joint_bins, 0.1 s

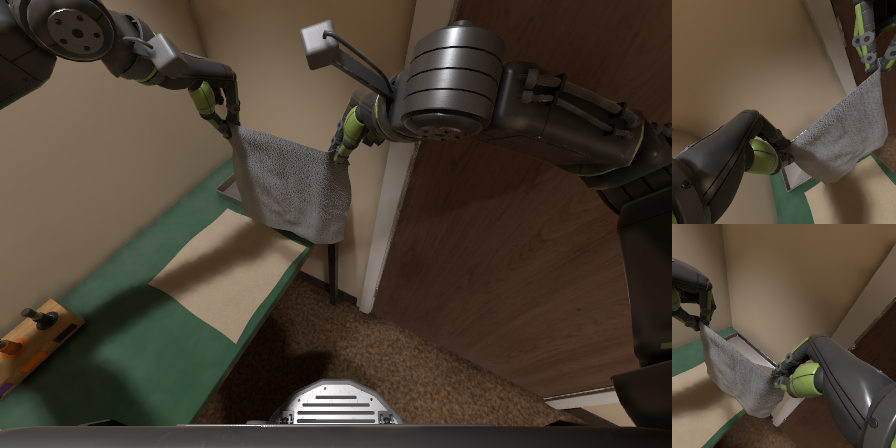R joints 88 30 -65 126 55 -95 100, 440 -5 288, 14 40 -90, 99 -10 11, 0, tips 14 38 126, 24 50 126, 7 50 126, -10 42 56, -22 42 51. L joints 102 56 -79 109 84 -68 25, 503 179 288, 9 -3 -100, -85 52 -10, 0, tips 14 -39 125, 24 -49 125, 6 -48 126, -10 -43 56, -22 -42 51. Torso joints 384. Base. Head 0 52. Camera 98 1 546, 62 0 -79, 0 -100 0

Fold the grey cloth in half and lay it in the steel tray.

128 128 128 128 128 128 128 0 128 128 128 128 128 128 128 128 128 128 128 128 128 128 128 128 128 128 128 128 128 128 0 128 128 128 128 128 128 128 128 128 128 128 128 128 128 128 128 128 128 128 128 128
